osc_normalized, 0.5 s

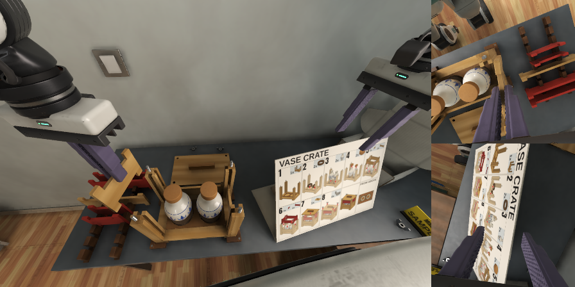R 341 -420 328, 0 0 -100, 100 6 0, 60. L 355 153 317, 0 0 -100, 36 93 0, 7. Base. Head -12 46. Camera 149 -17 581, 68 -15 -72, -21 -98 0

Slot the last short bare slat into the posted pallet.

[0.000, 0.000, 0.000, 0.000, 0.000, 0.000, 0.06, 0.009, -0.128, -0.154, -0.002, -0.007, 0.335, 1.00, 0.000, 0.000, 0.000, 0.000, 0.000]
